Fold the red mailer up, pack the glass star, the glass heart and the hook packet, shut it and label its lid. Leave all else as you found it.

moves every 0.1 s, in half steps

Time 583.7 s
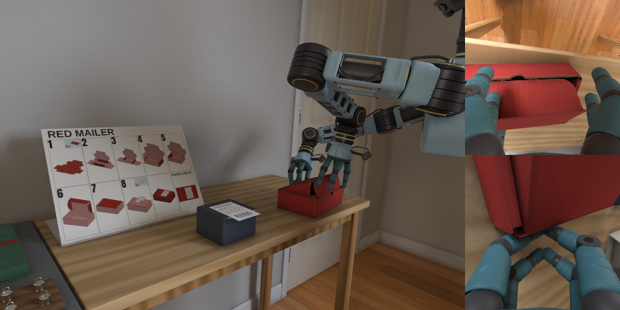C510 R564577542469575442443437448000t519497630i519506631m481506630r481497630e654514562 L582562493482598497438487423112t519566631i519435631m481434631r481566631e546479442

L507530493509498511500
L507520493507498509500
hold
L502504498m500499500
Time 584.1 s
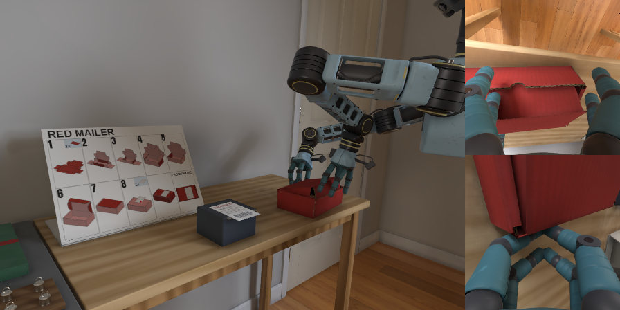C510 R564577542469575442443437448000t519497630i519506631m481506630r481497630e654514562 L583567492476597502439487422112t519566631i519435631m481435631r481566631e546480444

hold
hold
hold
R493484509502500498500
R485464515504500498500 L500500500m500499500
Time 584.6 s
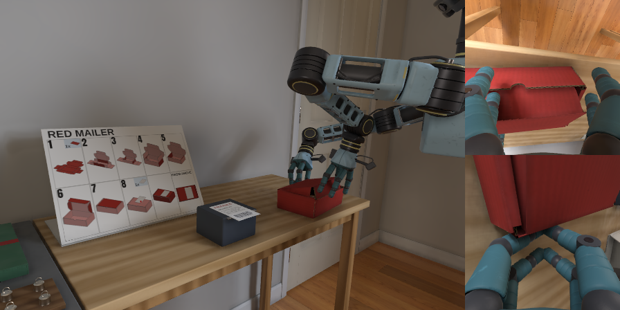C510 R564577542470575442443437448000t519497630i519506631m481506630r481497630e654514562 L583567492475597503439487422112t519566631i519435631m481434631r481566631e546480444

R494432506510498495500e491454513 L500500500500500500500
R515412487517498493500
R547412456523496492500
R571428432528498494500
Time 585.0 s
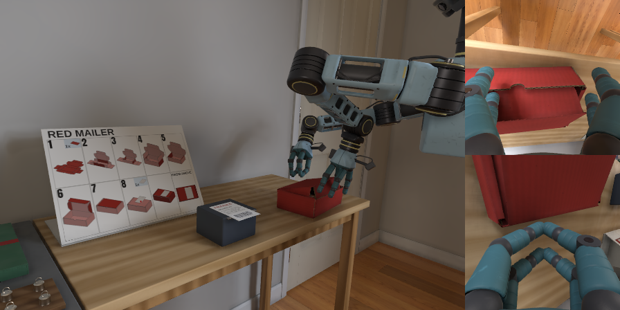C510 R565565542473581448441443443000t519497630i519506631m481506630r481497630e655506566 L583567492475597503439487422112t519566631i519435631m481433631r481566631e546480444

R586450417528498498500
R589468413528498498500e555454530
R580488421528496500500e538464519
R565506433526496500500e519472511 L502500496
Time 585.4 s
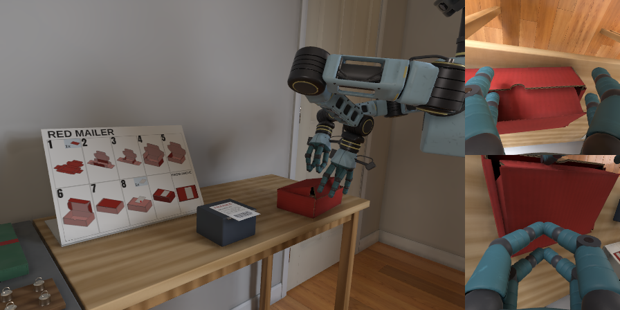C510 R578558529474589462441454434000t519497630i519506631m481506630r481497630e665498572 L583567492475597503439487422112t519566631i519435631m481433631r481566631e546480444

R546528450520498500500 L513498487
R533540465516498503500 L522494474e502492502
R522546478510500503500 L518478448
R517548487506500504500 L502464426
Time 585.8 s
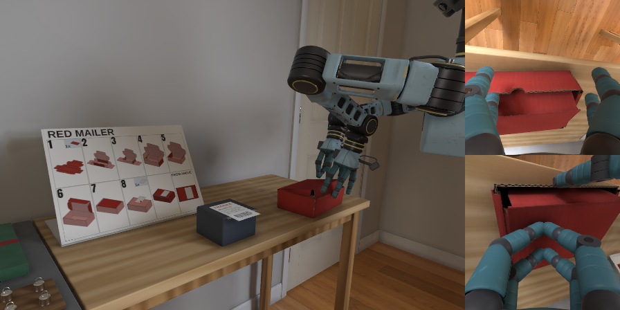C510 R584564523472592472442461428000t519497630i519507631m481506630r481497630e667497572 L585566489475597503439487422112t519566631i519435631m481433631r481566631e546479444

R509540491 L467462412500500496500
R504528494502500502500 L435466411497500492500
L413474413497502486500
R502504498 L407476415497502484500
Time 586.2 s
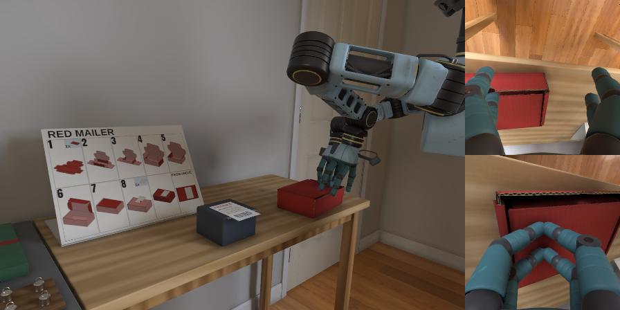C510 R585569522471592473443461428000t519497630i519507631m481506630r481497630e667499572 L578560475479598503438489422112t519566631i519435631m481433631r481566631e542475422

R504478504502500500500 L405476415497502482500e518534296
R509454511504500498500 L405476415497502482500e538556304
R520426528509500493500 L405478415497502482500
R529414542513500489500 L403478414497502482500
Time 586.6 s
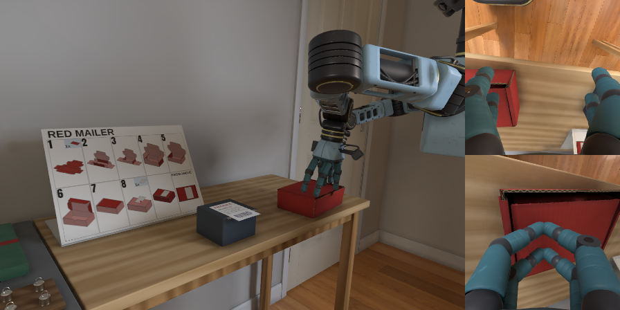C510 R586564524472593475442463427000t519497630i519507631m481506630r481497630e668496573 L562557462490599502436495423112t519566631i519435631m481433631r481566631e547482390

R527432536 L403478414495502484500
R518462523506500494500 L409478417495502484500
L435484441
L463492467498500494500
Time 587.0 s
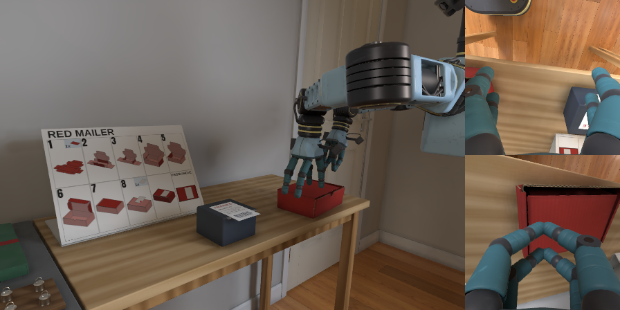C510 R590555529476595479441469426000t519497630i519507631m481506630r481497630e671492574 L548553449499600501435500424112t519566631i519435631m481433631r481566631e557488373

hold
hold
R504498500
hold
